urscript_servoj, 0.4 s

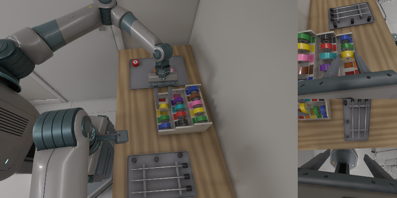R joints 98 17 -79 119 -77 98 -77, 442 -5 1061, 0 0 -100, 0 -100 0, 128. L joints 84 60 -95 100 110 -56 -50, 616 264 900, 10 -54 -83, -99 -17 -1, 49. Torso joints 688. Base. Camera 600 -58 1556, -8 47 -88, 99 11 -3
servoj([1.7126, 0.3032, -1.3789, 2.0784, -1.3387, 1.7079, -1.3373]) # right
rq_move(0) # right
servoj([1.4685, 1.0416, -1.6556, 1.7385, 1.9208, -0.9793, -0.8648]) # left
rq_move(158) # left
set_torso([0.688])
set_base([0.000, 0.000, 0.0000])

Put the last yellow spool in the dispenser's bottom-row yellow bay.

servoj([1.7098, 0.3045, -1.3810, 2.0810, -1.3422, 1.7063, -1.3367]) # right
servoj([1.3815, 1.0485, -1.6416, 1.7049, 2.0105, -0.8774, -0.9780]) # left
rq_move(166) # left
set_torso([0.690])
